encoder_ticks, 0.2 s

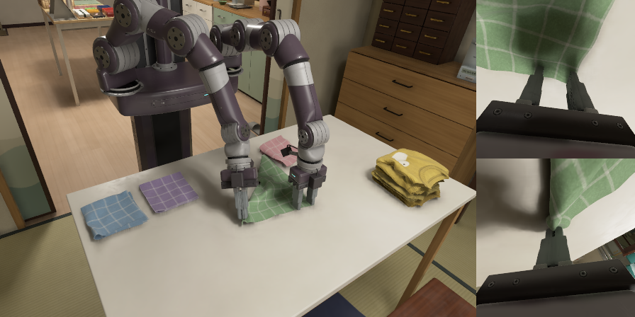R joints -28 40 49 65 94 -24 -30, 538 -36 809, 52 -19 -84, 61 77 20, 2. L joints -4 72 -4 75 0 34 -1, 575 155 795, 6 0 -100, 10 100 0, 39. Torso joints 713. Base. Camera 1063 -414 1420, -69 47 -56, 54 84 4
1725,2505,2604,2792,3120,1771,1707,2,2003,2863,2002,2905,2044,2431,2031,39,713,0,0,2048

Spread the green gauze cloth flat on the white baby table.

1725,2506,2603,2792,3121,1771,1706,0,2005,2865,2005,2906,2050,2420,2025,36,713,0,0,2048
